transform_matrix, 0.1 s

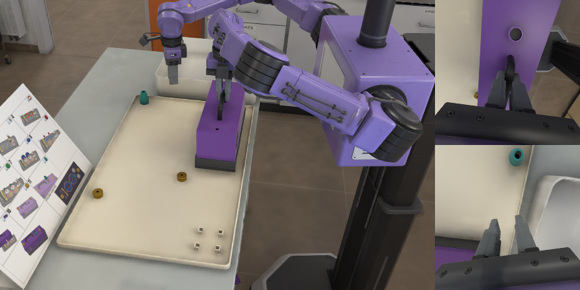R 536 -361 978, 0 0 -100, 14 -99 0, 28. L 381 -155 1039, 0 0 -100, -98 19 0, 13. Base. Camera 459 975 1742, -5 -79 -62, -100 4 2
right matrix: 0.990 0.141 -0.001 0.536 0.141 -0.990 0.001 -0.361 -0.001 -0.001 -1.000 0.978; gripper: 0.028
left matrix: -0.191 -0.982 -0.002 0.381 -0.982 0.191 0.004 -0.155 -0.003 0.002 -1.000 1.039; gripper: 0.013
base: 0.000 0.000 0.000

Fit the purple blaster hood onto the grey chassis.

right matrix: 0.990 0.139 0.001 0.536 0.139 -0.990 0.000 -0.361 0.001 0.000 -1.000 0.978
left matrix: -0.191 -0.982 -0.002 0.382 -0.982 0.191 0.004 -0.155 -0.003 0.002 -1.000 1.035; gripper: 0.000
